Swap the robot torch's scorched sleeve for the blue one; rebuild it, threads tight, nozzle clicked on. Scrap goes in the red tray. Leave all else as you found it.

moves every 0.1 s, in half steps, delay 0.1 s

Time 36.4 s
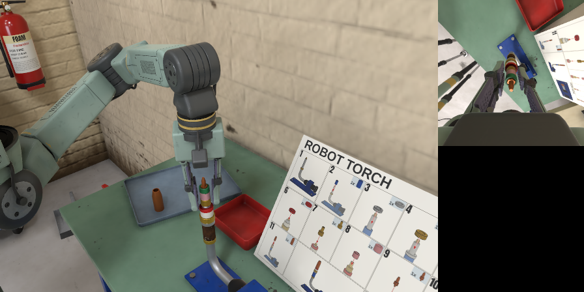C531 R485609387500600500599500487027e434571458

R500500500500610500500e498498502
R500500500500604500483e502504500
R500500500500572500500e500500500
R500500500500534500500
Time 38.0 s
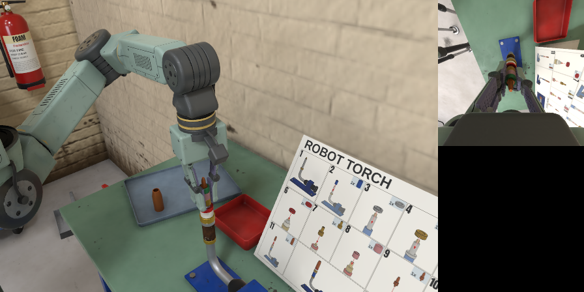C531 R485609387500600500577500563017e429562457

R498500500500384500500e502504500
R498500500500384500500e502504500
R500500500500384500500e497492497
R500500500500388500500e500498500
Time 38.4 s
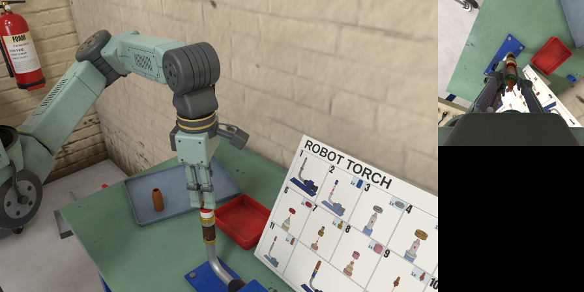C531 R485609387500600500506500600017e429562457

R500500500500386500500e503508503
R500500498498396500500e502504500
R500500500500430500500
R500500500500472500500
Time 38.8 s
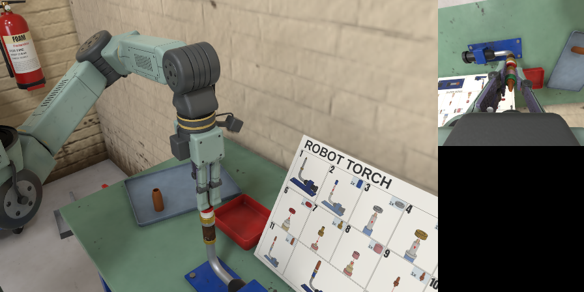C531 R485609387500600500436500577017e429562457

hold
hold
R500498500
R500496500
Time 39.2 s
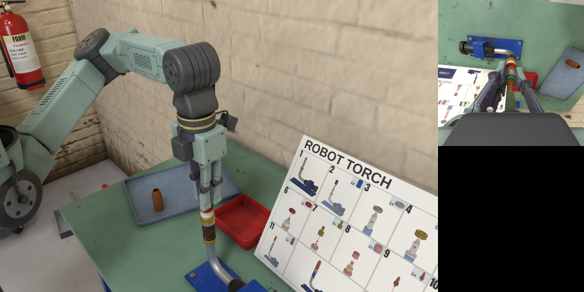C531 R485609387500600500432500573017e429561457

R500494500
R500494500
hold
hold
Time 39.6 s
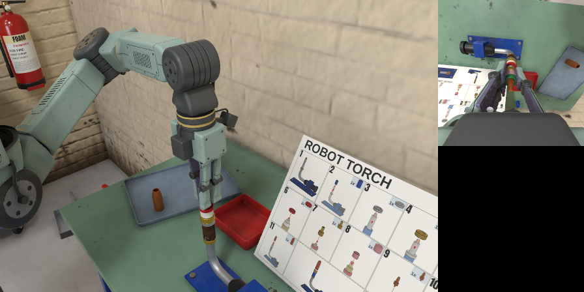C531 R485608387500600500432500573017e429561457

hold
R500486502500510500500
R498474508500520500500
R493474523500530500500
R490486539500536500500e485530521
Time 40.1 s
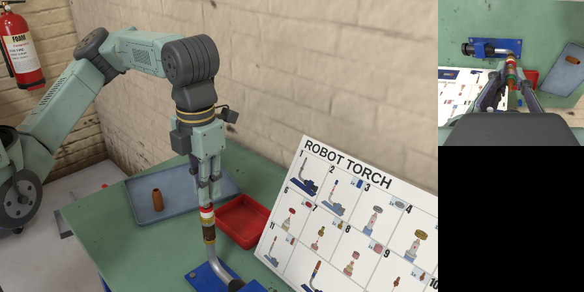C531 R485605388500600500439500579017e428562457

R483496560500540500500e472544533
R479504577500540500500e455544537
R477518587502538500500e431524534
R477530589502538500500e416510529
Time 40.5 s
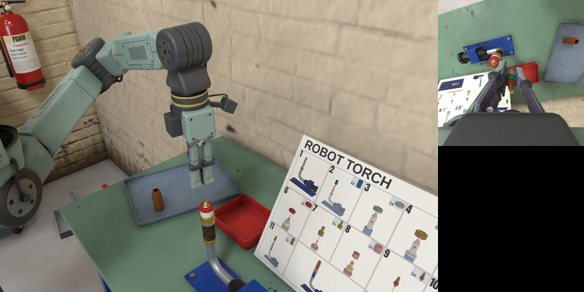C531 R481604401501600499463501593017e419570465

R474542591502540500500e413514526
R475548589500540500500e415518523
R475550587500540500500e422522518
R475552587502540500500e424516512
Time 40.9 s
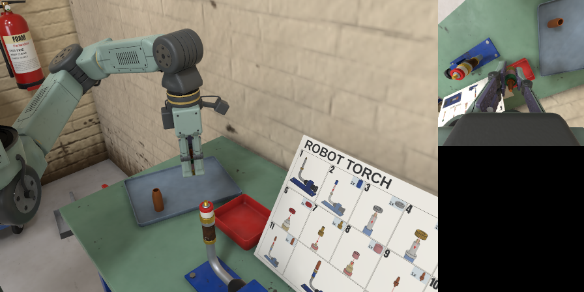C531 R476613420500600500491501600017e401574470

R476550585502540500500e428518509
R477552587500542500500e435530508
R478550585500540500500e445548511
R478552583500540500500e446534505
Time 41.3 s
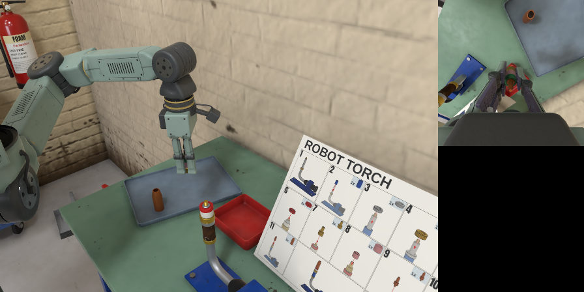C531 R471624438500600499520501598017e387580472

R477556579502540500500e447516499
R479560571502540500500e455522499
R484568556502540498500
R492576537500540498500
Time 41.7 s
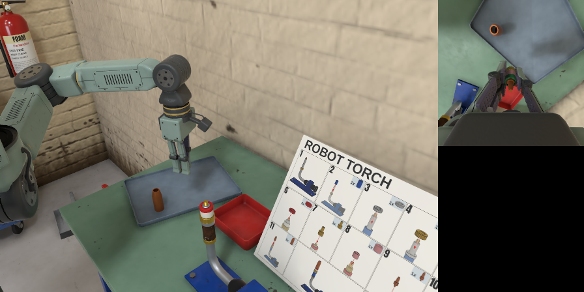C531 R467637454500600500547501588017e378587472

R496578520502538500500
R499580506502540500500
R500570500500540500500
R500556500500540500500
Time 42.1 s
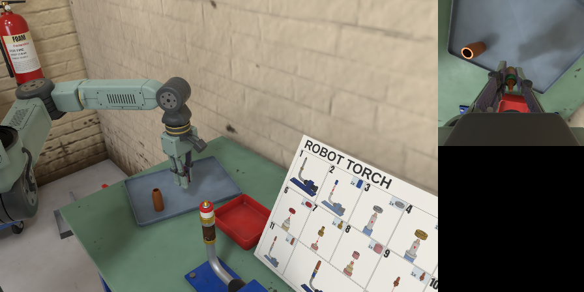C531 R466653457500600500570500572017e377596473

R498540500500540500500
R500530498500538498500
R500520500500526498500
R500514500500514500519
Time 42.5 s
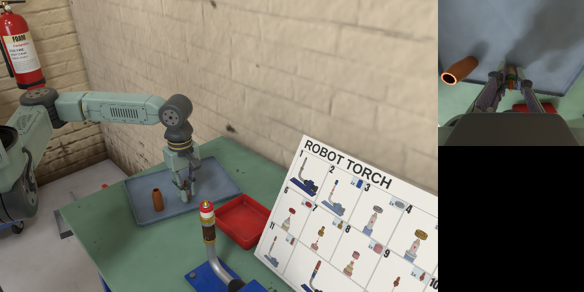C531 R466661457500600500587500550017e377599473

hold
hold
R500500500500500500500
hold
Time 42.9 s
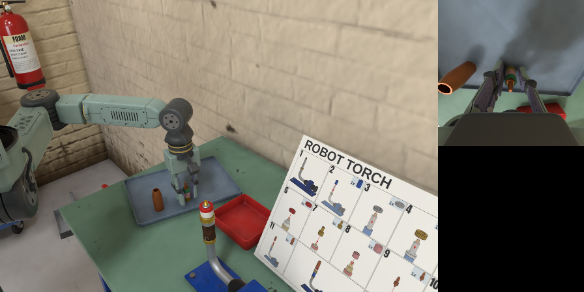C531 R466662457500600500588500547036e377600473

hold
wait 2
R500482500500510500500
R500462500500520500500
R500436500500530500500
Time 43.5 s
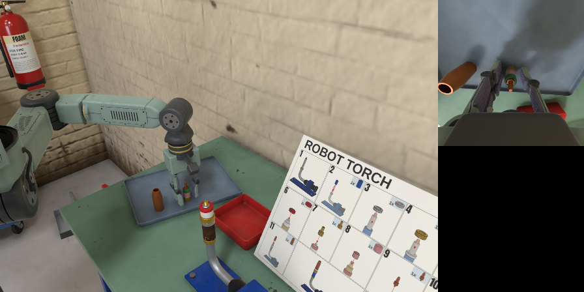C531 R466660457500600500590500543036e377598473

R501416496500536500508
R505404485500540500500
R509402467500540500500e525460499
R516412446500540502500
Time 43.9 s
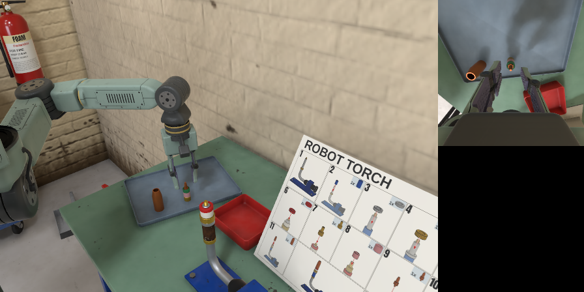C531 R466643455500600500598500519044e378589472

R519422429500540502500
R522432415500540500500e550444494
R525440413498540500500e550432488
R525442411498540500500
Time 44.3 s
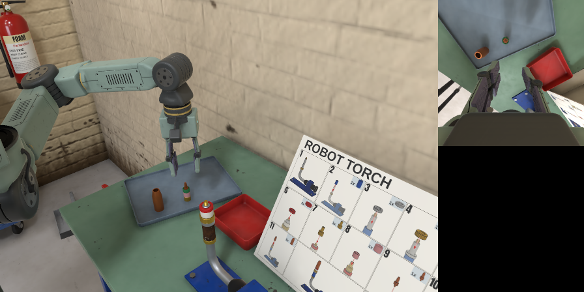C531 R470627440500600501600500490044e388578471

R525442411500540502500
R524442409500540502500
R525442411498538500500
R525442411498538500500
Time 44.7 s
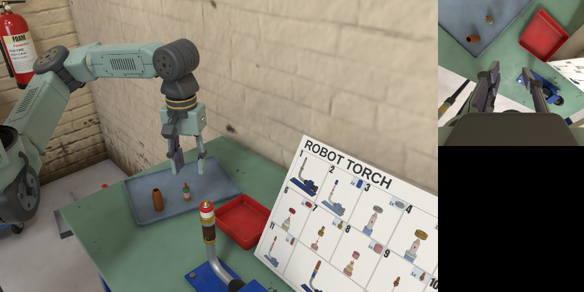C531 R475615422500600501592501462044e403570468

R526446409498540500500
R527456404500540500500
R527468405500538500500
R523482413498538500500
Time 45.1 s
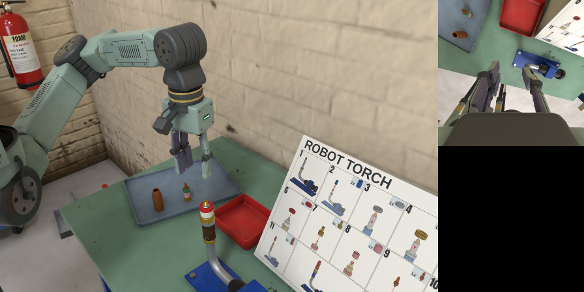C531 R482604400500600501576501435044e420564462

R520496427498540500500
R516512444498540500500
R510526463500540500500
R504542482500540500500
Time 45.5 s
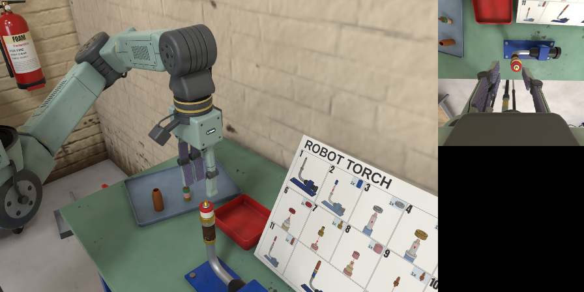C531 R485604389500600500558500418044e432565457

R501554494498540500500
R502554500498538500500
R500548500500538500500
R500534500500526500500
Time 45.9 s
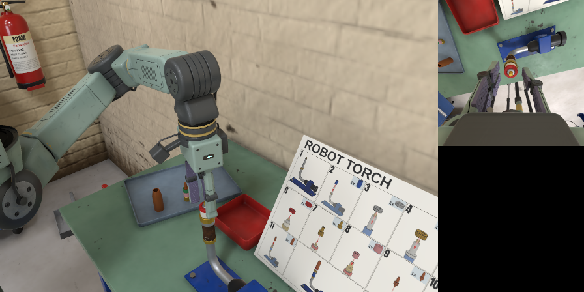C531 R485615387500600500532500405044e435574459

R498522500500514500500
R500510502
hold
R500500500500500500500
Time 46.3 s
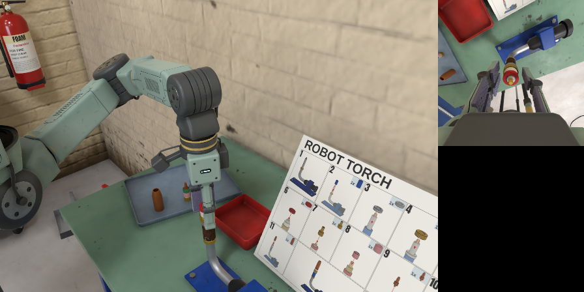C531 R485619387500600500522500403044e435577460

R500500500500500500474
hold
hold
hold
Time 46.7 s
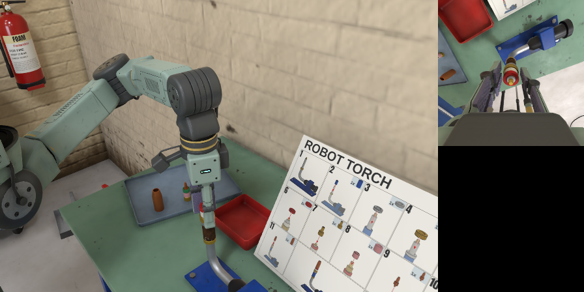C531 R485619387500600500522500403029e435577460

hold
hold
hold
hold
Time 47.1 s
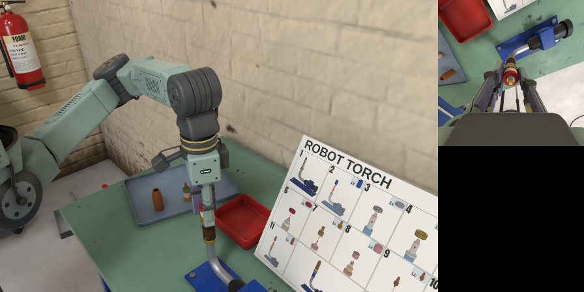C531 R485619387500600500522500403028e435577460

hold
hold
R500500500500456500500
R500500500500414500500e480456496
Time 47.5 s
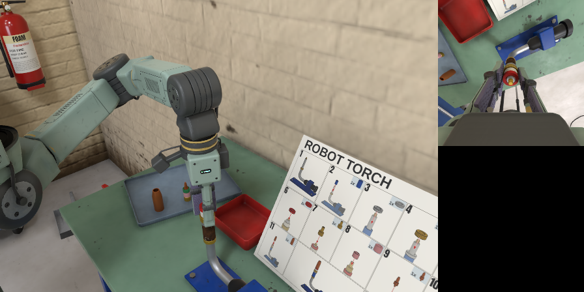C531 R485619387500600500532500405028e435576460

R500500502500392500500
R500500502500390500500
R500500502500388500500e489476496
R500500500500390500500e495486497
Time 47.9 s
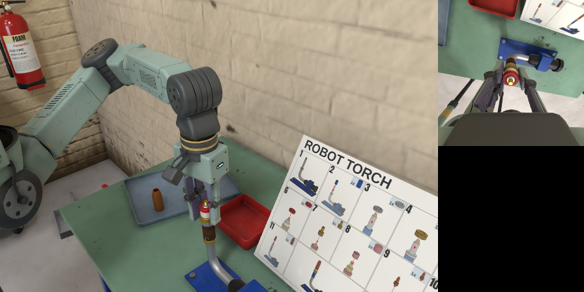C531 R485619387500600500589500455028e430567459

R500500500500392500500e500502502
R498500500500390500500e496492499
R498500500500390500500e500502500
R498500500500390500500e500500500
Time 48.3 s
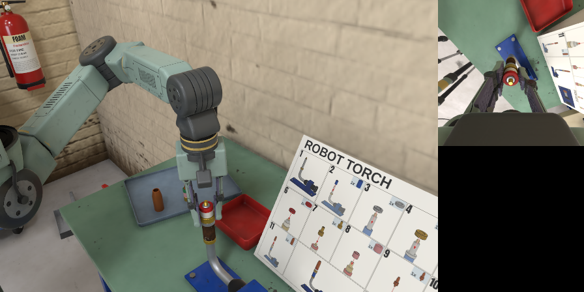C531 R485619387500600500595500531028e430566458

R498500500500394500500e502506500
R498500500500392500500e498496500
R498500500500390500500e500500500
R498500500500392500500e504506501
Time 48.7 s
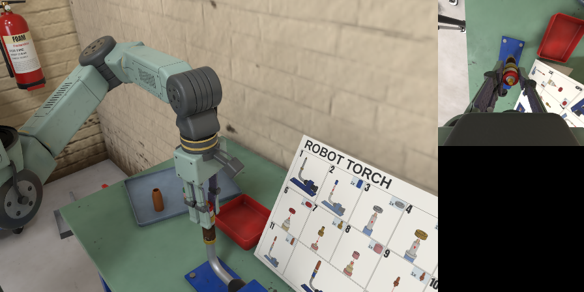C531 R485619387500600500547500588028e430566458

R498500500500392500500e500502500
R498500500500392500500e500500500
R498500500500392500500e498496500
R498500500500392500500e504506501
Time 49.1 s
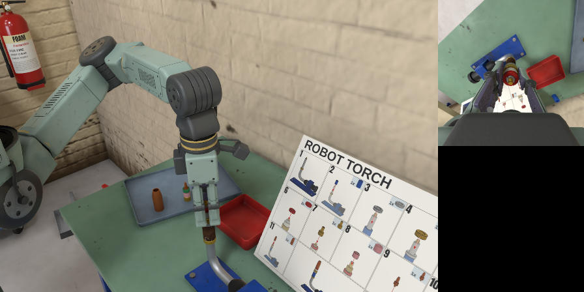C531 R485619387500600500472500596028e430566458

R498500500500390500500e498496498
R500500500500390500500e502502500
R500500500500390500500e500500500
R500500500500392500500e504506501
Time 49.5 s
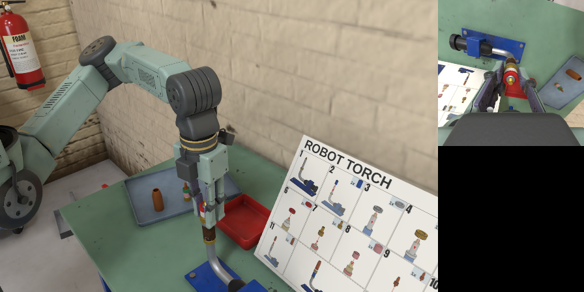C531 R485619387500600500412500548028e430566458

R500500500500392500500
R500500500500398500500e485468493
R500500500500432500500
hold
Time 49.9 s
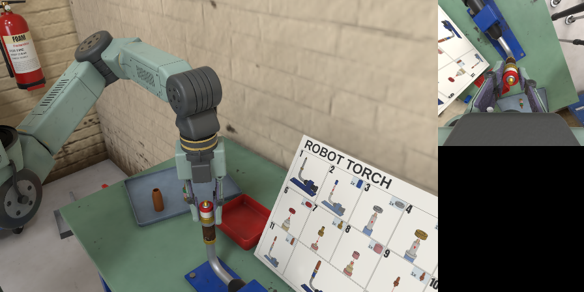C531 R485619387500600500401500484028e428562457

R500500500500494500500
hold
hold
R500500500500500500515
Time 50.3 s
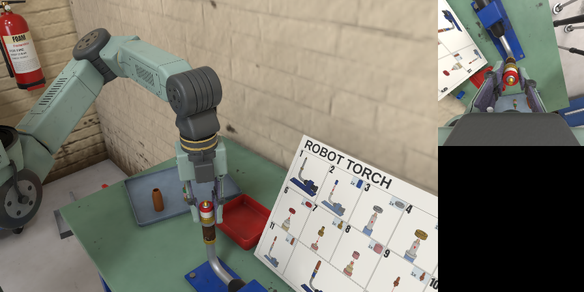C531 R485619387500600500402500482028e428562457

R500500500500500500509
hold
hold
R500500500500508500500
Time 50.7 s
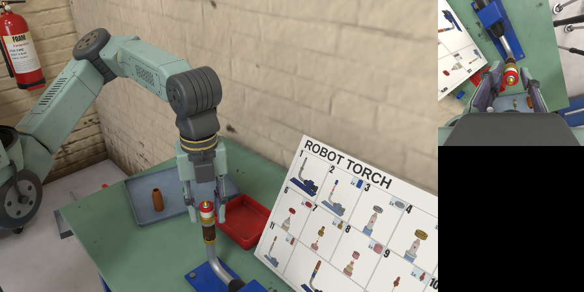C531 R485619387500600500402500482037e428561457

R500500500500546500500
R500500500500586500500
R500500500500608500500e524556513
R500500500500610500500
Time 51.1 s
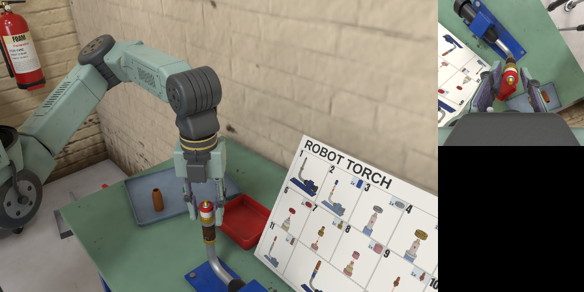C531 R485619387500600500405500531037e431568459

R500500498500612500500
R500500500500612500500e510520502
R500500500500614500500e506514501
R500500500500612500500e498496500
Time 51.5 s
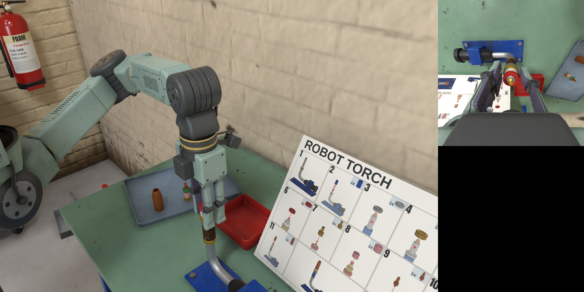C531 R485619387500600500456500590037e434575460

R500502498500614500500
R502500500500612500500e498494500
R500500500500614500500
R500500502500614500500e496492499
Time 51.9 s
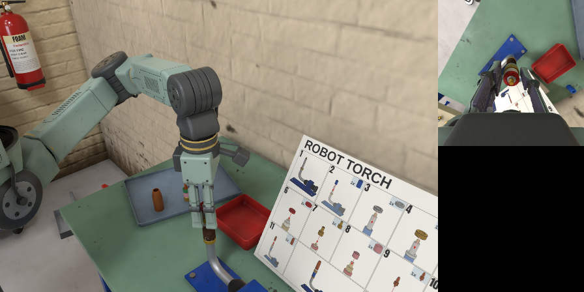C531 R485619387500600500535500594037e434575460

R500500500500612500500e502504500
R500500500500612500500e496492501
R500500498500614500500e504506501
R500500500500614500500e496494501
